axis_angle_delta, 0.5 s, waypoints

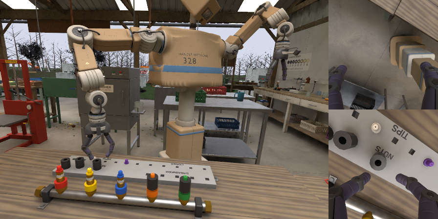R 181 -533 929, -1 0 -100, 3 100 0, 44, tips 0 -31 145, 0 30 146. L 303 359 1261, 0 0 -100, 0 -100 0, 126, tips 0 75 146, 0 -74 147. Base. Camera 848 -580 1275, -87 44 -23, 44 90 4

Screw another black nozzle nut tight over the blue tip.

right position: -2.0 -1.1 -1.2; rotation: 0.01 0.00 1.00 15.9; gripper: 4.4; index: 0.0 0.1 0.0
left position: 0.0 0.0 0.0; rotation: -0.61 -0.79 0.07 0.1
base: 0.0 0.0 0.0
